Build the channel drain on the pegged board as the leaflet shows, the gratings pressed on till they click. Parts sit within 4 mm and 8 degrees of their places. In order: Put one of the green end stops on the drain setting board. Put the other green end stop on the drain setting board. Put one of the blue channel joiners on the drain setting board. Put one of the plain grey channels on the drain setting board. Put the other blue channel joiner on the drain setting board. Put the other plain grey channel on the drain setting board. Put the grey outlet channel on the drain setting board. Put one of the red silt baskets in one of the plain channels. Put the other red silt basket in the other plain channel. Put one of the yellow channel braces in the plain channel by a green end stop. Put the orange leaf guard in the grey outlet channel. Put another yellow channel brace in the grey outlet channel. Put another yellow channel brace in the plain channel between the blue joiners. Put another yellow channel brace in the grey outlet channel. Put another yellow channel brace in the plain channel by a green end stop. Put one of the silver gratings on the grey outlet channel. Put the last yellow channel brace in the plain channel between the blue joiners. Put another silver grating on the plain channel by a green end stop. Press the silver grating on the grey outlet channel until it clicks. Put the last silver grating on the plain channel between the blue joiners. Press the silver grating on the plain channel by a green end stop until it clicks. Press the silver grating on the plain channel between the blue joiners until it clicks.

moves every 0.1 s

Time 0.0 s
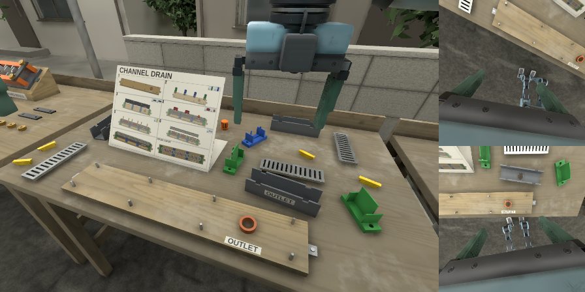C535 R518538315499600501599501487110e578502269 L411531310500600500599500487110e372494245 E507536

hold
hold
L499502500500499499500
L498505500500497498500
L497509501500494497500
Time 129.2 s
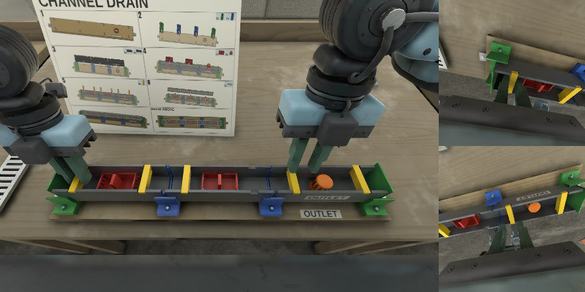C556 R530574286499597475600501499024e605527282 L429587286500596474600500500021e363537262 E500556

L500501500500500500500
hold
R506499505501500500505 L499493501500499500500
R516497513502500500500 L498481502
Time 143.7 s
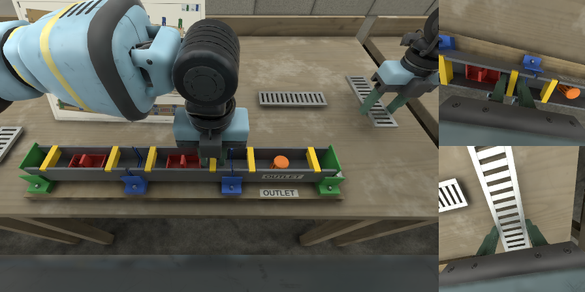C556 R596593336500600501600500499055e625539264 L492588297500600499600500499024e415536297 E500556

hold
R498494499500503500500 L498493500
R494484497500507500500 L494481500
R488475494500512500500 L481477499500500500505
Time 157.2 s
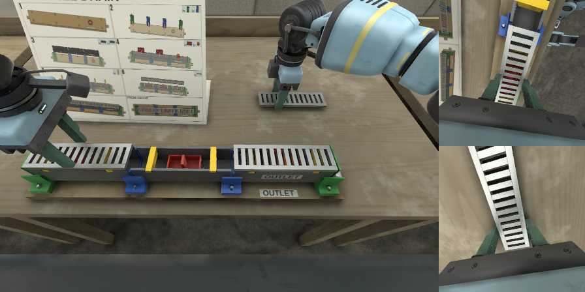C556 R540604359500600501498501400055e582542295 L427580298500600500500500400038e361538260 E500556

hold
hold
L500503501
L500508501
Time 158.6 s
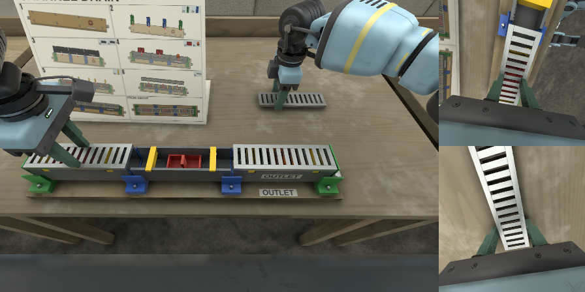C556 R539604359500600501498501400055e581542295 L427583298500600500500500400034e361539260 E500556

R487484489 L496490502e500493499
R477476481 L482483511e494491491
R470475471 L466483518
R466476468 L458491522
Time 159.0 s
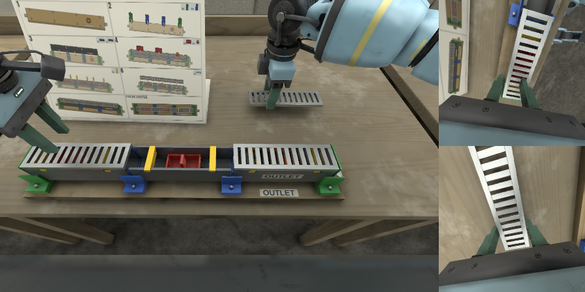C556 R528593348500600501498501400055e583537294 L417576303500600500500500400034e359536256 E500556

R465478469 L457499524
R465481469 L460512523
R465481468 L465523521
R464482467 L473526515
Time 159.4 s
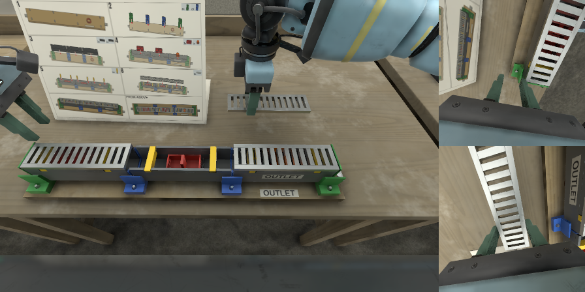C556 R513585335500600501498501400055e579532295 L400582313500600500500500400034e356538251 E500556

R464483467 L482523510
R465486467 L490514505
R464487466500499500500 L496506502
R463489466e474489503
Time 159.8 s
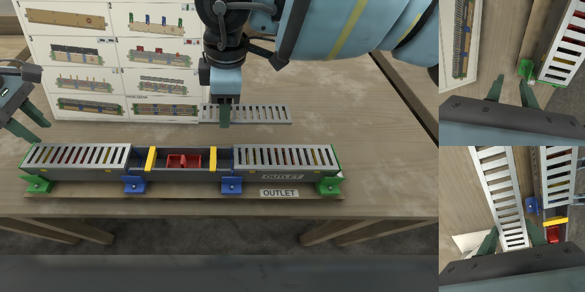C556 R496579320500600501499501400055e571528296 L396587315500600500500500400034e356540250 E500556

R463491466e472488501
R463493466
R463495466
R462495466
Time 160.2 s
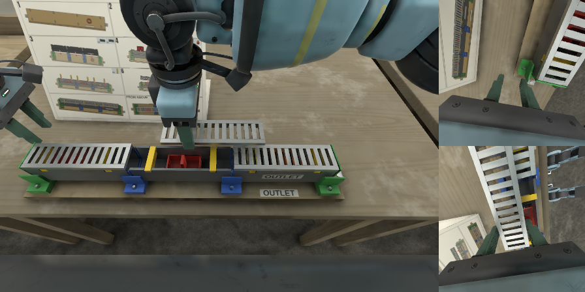C556 R480576305500600501499501400055e558524297 L396587315500600500500500400034e356540250 E500556

R464496467
R470497472
R477498480
R487499489
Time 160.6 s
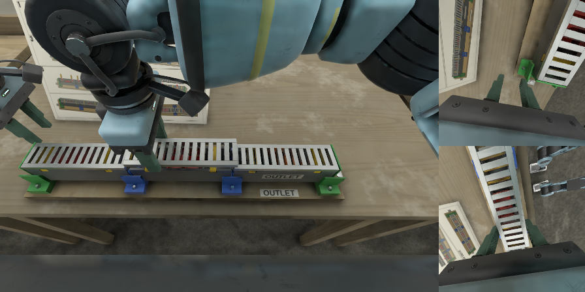C556 R468575295500600501499501400055e545523295 L397587315500600500500500400034e356540250 E500556

R495499495
hold
hold
R500500500500500499500
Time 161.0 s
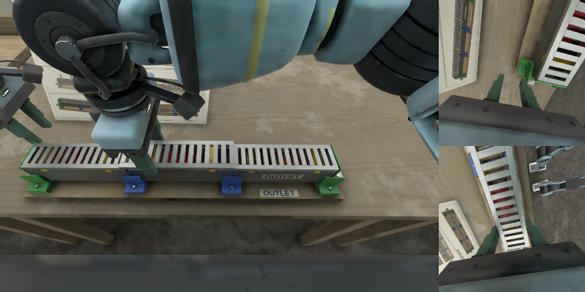C556 R467575294499600500499500400055e544523295 L397587315500600500500500400034e356540250 E500556

hold
hold
hold
R499505507
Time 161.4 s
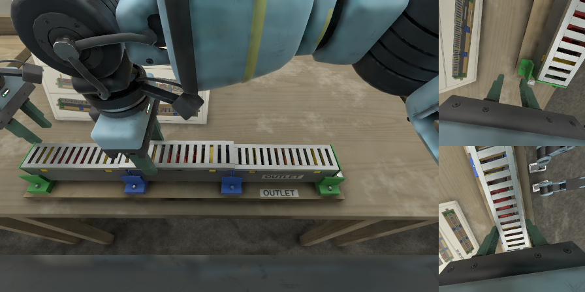C556 R467575294500600501499501400055e543523295 L397587315500600500500500400034e356540250 E500556

R498511513
R498513511500501500500 L500500501
R499511505
R500510501
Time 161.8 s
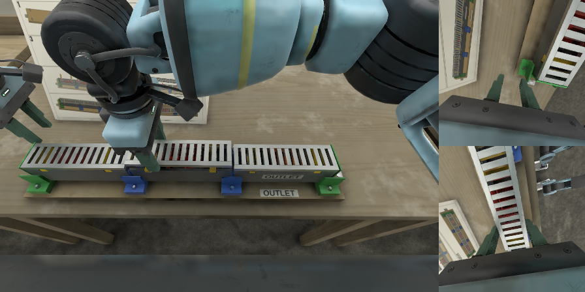C556 R466581298500600500498500400055e543526296 L397587315500600500500500400034e356540250 E500556

R500509500
R500505500
R500501500
hold
hold
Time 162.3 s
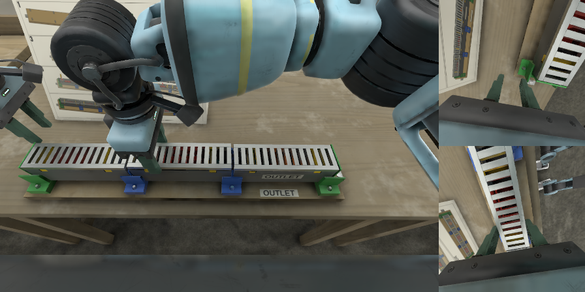C556 R466583298500600501498501400055e543527296 L397587315500600500500500400034e356540250 E500556

R500500500500500500513
hold
hold
hold
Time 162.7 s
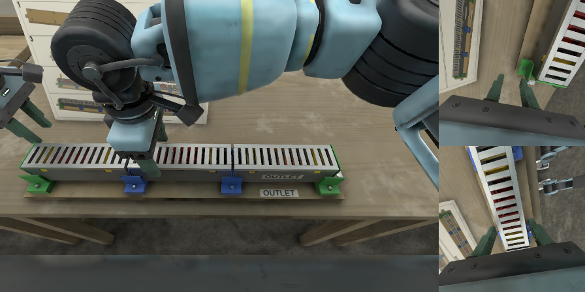C556 R466583298500600501498501400068e543527296 L397587315500600500500500400034e356540250 E500556

R505496500
R514490500
R522489500
R527494500
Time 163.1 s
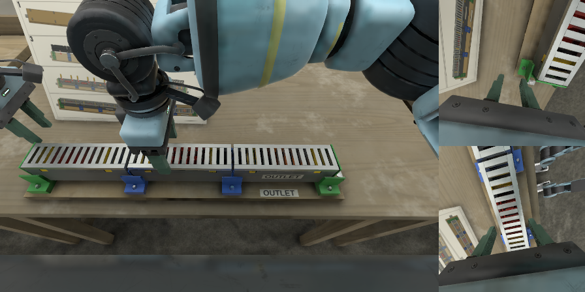C556 R473579298500600501498501400068e548525296 L397587315500600500500500400034e356540250 E500556

R522498500
R510500500
hold
hold
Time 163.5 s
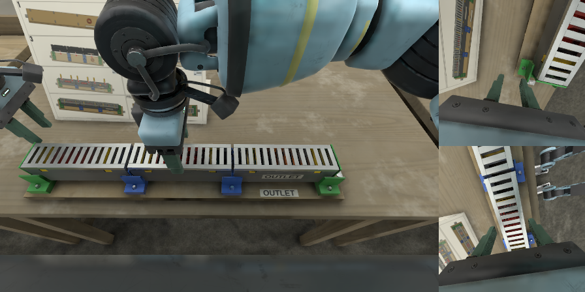C556 R477579298500600501498501400068e554525297 L397587315500600500500500400034e356540250 E500556

R500500500500500500466
hold
hold
hold
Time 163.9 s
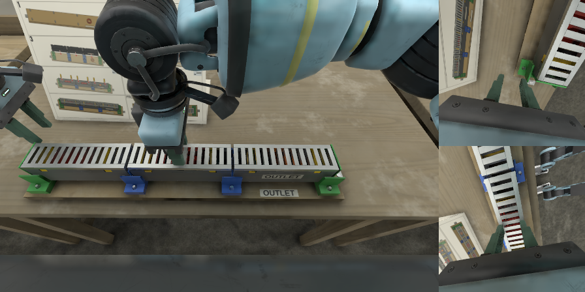C556 R477579298500600501498501400034e554525297 L397587315500600500500500400034e356540250 E500556

hold
hold
R500503500
R500507500
R500510500
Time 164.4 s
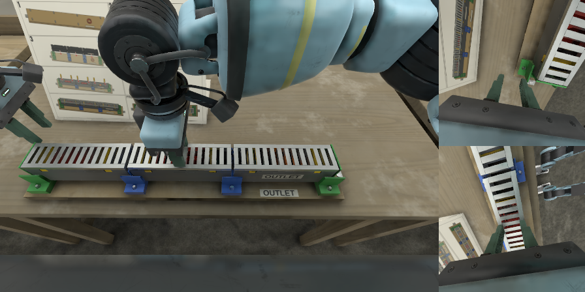C556 R477581298500600501498501400034e554526297 L397587315500600500500500400034e356540250 E500556

R500510500
R500511500
R500514500
R500516500
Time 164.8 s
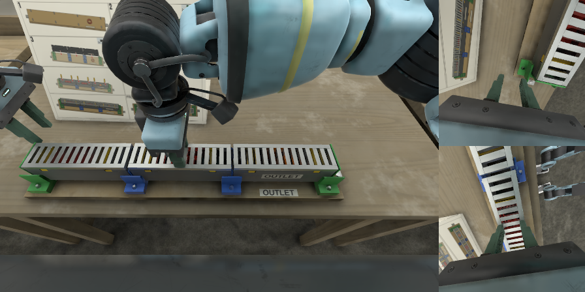C556 R477582298499600501498501400034e554527297 L396587315500600500500500400034e356540250 E500556

hold
R500515500
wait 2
R500503500 L499488496500500500507
R500489498500500500516 L499475490500500500519
R500473488e499480496 L500464484
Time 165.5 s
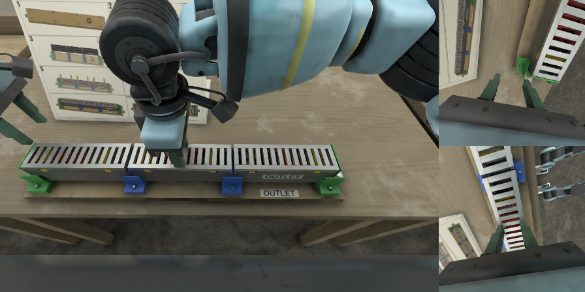C556 R477580297500600500498500400037e554526297 L396582312500600500500500400053e355539248 E500556

R500463478500500500523e498476495 L501458481499500500507e496487493
R500466477e498480495 L500462482e497486493
R500473482 L500471487500500500500
R500486490 L500485493
